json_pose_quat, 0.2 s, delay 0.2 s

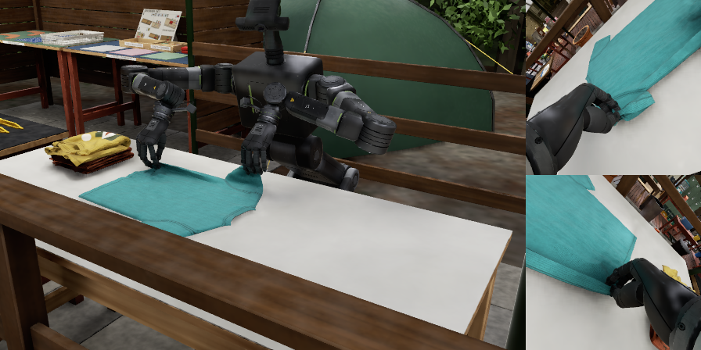R 544 -146 25, -5 0 -100, 100 0 -5, 0, tips 14 53 119, 28 52 124, 3 57 125, -13 52 122, -27 54 110. L 471 170 51, -3 0 -100, -100 0 3, 0, tips 19 -47 121, 24 -59 127, 5 -51 123, -13 -49 122, -28 -51 110. Base. Camera 1673 985 600, -78 -51 -36, -55 84 1
{"right": {"position": [0.544, -0.146, 0.025], "rotation": [0.017, -0.706, -0.708, 0.018], "gripper": 0.000, "thumb": [0.014, 0.053, 0.119], "index": [0.028, 0.052, 0.124], "middle": [0.003, 0.057, 0.125], "ring": [-0.013, 0.052, 0.122], "little": [-0.027, 0.054, 0.110]}, "left": {"position": [0.471, 0.170, 0.051], "rotation": [0.009, 0.706, -0.708, -0.013], "gripper": 0.000, "thumb": [0.019, -0.047, 0.121], "index": [0.024, -0.059, 0.127], "middle": [0.005, -0.051, 0.123], "ring": [-0.013, -0.049, 0.122], "little": [-0.028, -0.051, 0.110]}, "base": [0.000, 0.000, 0.000]}

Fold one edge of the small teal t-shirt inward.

{"right": {"position": [0.553, -0.146, 0.037], "rotation": [0.034, -0.706, -0.707, 0.037], "thumb": [0.020, 0.074, 0.106], "index": [0.020, 0.037, 0.117], "middle": [0.005, 0.045, 0.120], "ring": [-0.013, 0.050, 0.122], "little": [-0.027, 0.053, 0.110]}, "left": {"position": [0.499, 0.169, 0.085], "rotation": [0.023, 0.706, -0.708, -0.024], "thumb": [0.020, -0.075, 0.105], "index": [0.019, -0.034, 0.115], "middle": [0.005, -0.045, 0.120]}}
